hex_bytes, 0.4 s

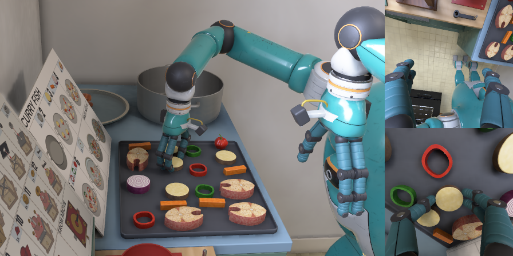R 5 628 1048, 0 100 2, -48 2 -88, 50, tips 0 -34 145, 12 32 146, -12 34 147. L 244 387 625, 0 100 0, -26 0 96, 126, tips 0 75 145, 12 -74 147, -12 -74 147. Base. Camera 651, 4 45 89, 100 -8 0

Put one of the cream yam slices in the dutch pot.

7FE7FD768800800800B99800800800800800800800800800800800800800800800000800800800800800800800800800800800800
